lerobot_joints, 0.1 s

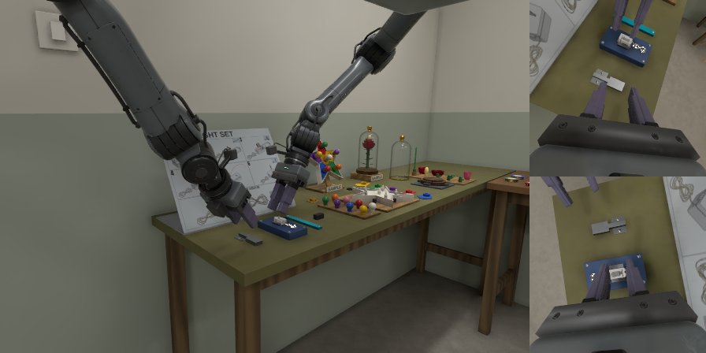R joints 59 24 -118 87 -22 -9 -127, 352 0 66, -1 50 -87, 100 0 -1, 30. L joints 51 51 -122 99 3 -2 -137, 310 144 74, 18 -65 -74, -96 -27 0, 40. Torso joints 609. Base. Camera -300 580 321, 76 -62 -19, -63 -77 0
{"right_j1.pos": 59.4, "right_j2.pos": 23.7, "right_j3.pos": -117.8, "right_j4.pos": 87.3, "right_j5.pos": -22.0, "right_j6.pos": -9.1, "right_j7.pos": -127.4, "right_grip.pos": 32, "left_j1.pos": 51.5, "left_j2.pos": 51.1, "left_j3.pos": -121.7, "left_j4.pos": 99.1, "left_j5.pos": 3.5, "left_j6.pos": -1.8, "left_j7.pos": -137.0, "left_grip.pos": 43, "t1.pos": 609.4, "forward.pos": 0.0, "left.pos": 0.0, "turn_left.pos": 0.0}

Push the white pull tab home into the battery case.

{"right_j1.pos": 59.4, "right_j2.pos": 27.8, "right_j3.pos": -116.8, "right_j4.pos": 93.2, "right_j5.pos": -21.3, "right_j6.pos": -14.1, "right_j7.pos": -123.8, "right_grip.pos": 43, "left_j1.pos": 51.4, "left_j2.pos": 51.1, "left_j3.pos": -121.7, "left_j4.pos": 99.1, "left_j5.pos": 3.5, "left_j6.pos": -1.9, "left_j7.pos": -137.0, "left_grip.pos": 43, "t1.pos": 609.3, "forward.pos": 0.0, "left.pos": 0.1, "turn_left.pos": 0.0}
